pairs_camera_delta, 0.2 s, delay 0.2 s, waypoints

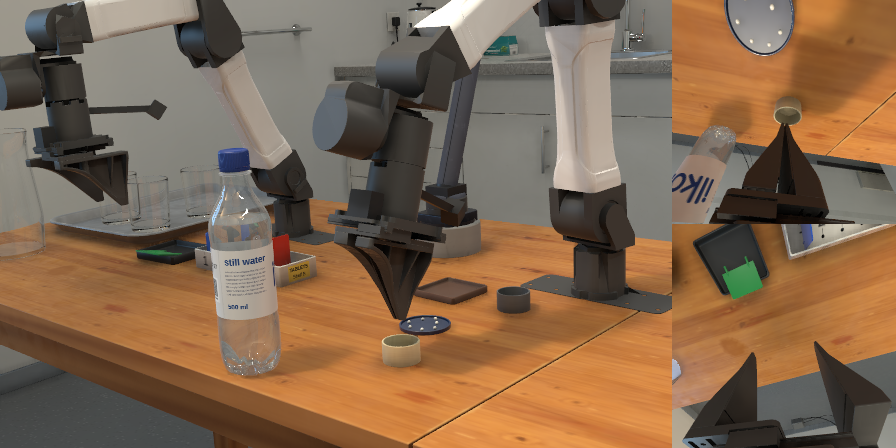R -329 -42 1336, 11 97 20, 64 9 -76, 75. L 68 89 962, -17 99 -2, 72 11 -69, 2. Camera 1092, -7 -97 -21

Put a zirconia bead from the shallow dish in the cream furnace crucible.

R: position x=+0 y=+0 z=+0 | L: position x=+1 y=+5 z=-1 rotation rx=-0.2 ry=+0.0 rz=+0.1 grip=-2
